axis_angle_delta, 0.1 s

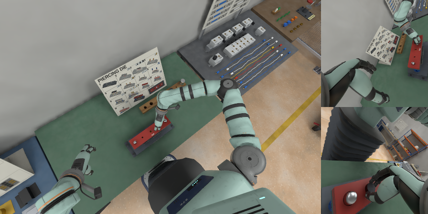R 381 -111 989, 0 0 -100, -54 84 0, 21, tips 13 21 104, 20 55 105, 5 55 106. L 379 224 1228, 0 0 -100, -87 50 0, 66, tips 12 0 104, 20 -79 105, 5 -79 105. Base. Camera 244 64 1844, 24 -27 -93, -60 -80 8

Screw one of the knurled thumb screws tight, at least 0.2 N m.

right position: 0.1 -0.2 0.0; rotation: 0.02 -0.01 -1.00 22.5; gripper: 2.1; thumb: 0.0 -0.1 0.0; index: 0.0 0.1 0.0; middle: 0.0 0.1 0.0
left position: 0.1 0.0 0.1; rotation: 0.94 -0.23 0.25 0.1; gripper: 6.6; thumb: 0.0 0.0 0.0; index: 0.0 0.0 0.0; middle: 0.0 -0.1 0.0
base: 0.0 0.0 0.0
